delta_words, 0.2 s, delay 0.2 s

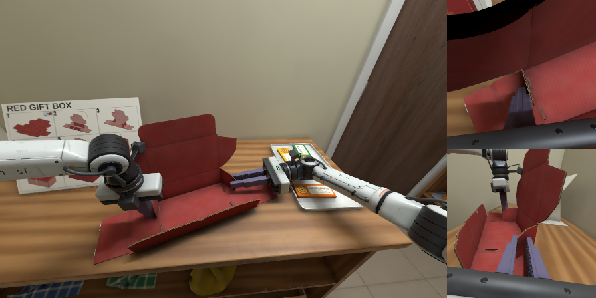R 33 409 397, -98 15 -10, -10 0 100, 20. L -219 434 293, -5 98 20, 99 2 14, 0. Base. Camera 451, 0 57 82, 100 0 0

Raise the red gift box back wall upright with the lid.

R right 11 near 4 ccw 1 close 11 L right 5 down 8 away 2 tipright 1 B500500500
